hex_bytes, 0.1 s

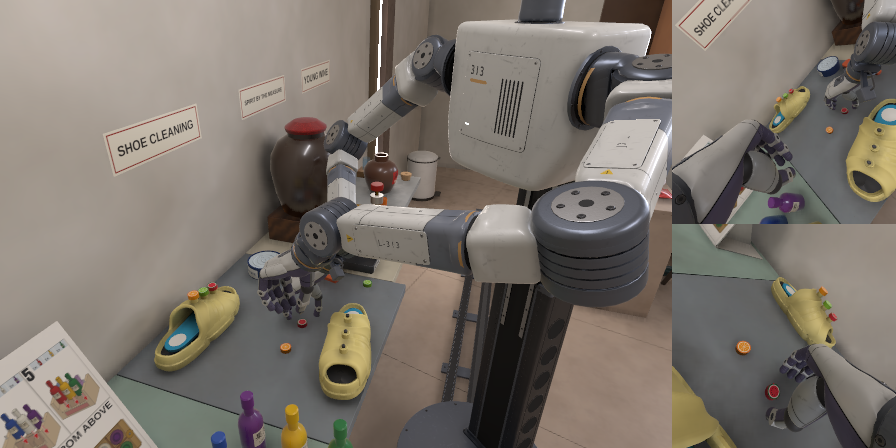R -94 702 883, 1 100 0, -100 1 -6, 54, tips 15 12 125, 21 80 125, 4 81 126, -13 81 122, -27 83 109. L -80 482 633, 0 100 0, 77 0 -64, 8, tips 15 -35 125, 21 -59 126, 4 -58 125, -13 -59 122, -27 -61 109. Base. Camera 1522, -1 45 89, 100 1 0

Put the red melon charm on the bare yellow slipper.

7FD80985B80080080086980180C8008007DE8008007D18008007DE8008007E3800800800800800800800E8F800800800800800800800800800800800800800800800800800800
